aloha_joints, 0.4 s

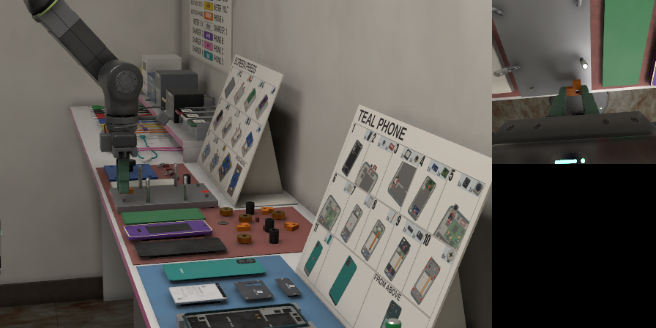R joints -10 28 110 0 42 11, 424 -1 52, 0 0 -100, -2 -100 0, 25. Torso joints 354. Base. Camera 206 -1673 498, 27 93 -23, 96 -28 1
[-0.175, 0.481, 1.928, 0.002, 0.735, 0.194, 0.22, 0.354, 0.000, 0.000, 0.000]

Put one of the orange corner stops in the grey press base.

[-0.173, 0.494, 1.929, 0.002, 0.721, 0.192, 0.00, 0.354, 0.000, 0.000, 0.000]
